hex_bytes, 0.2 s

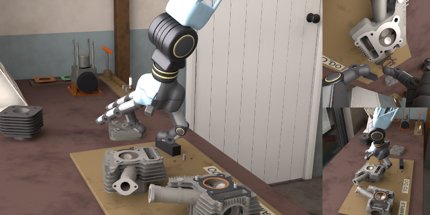R -21 418 1151, -17 93 34, -93 -26 25, 30, tips 0 -28 158, 30 124 157, 0 26 161, -30 125 157. Camera 540, 0 29 96, 100 -1 0

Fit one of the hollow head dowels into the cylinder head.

7007918437C2883B60CCA800800800800800800800800800800800800
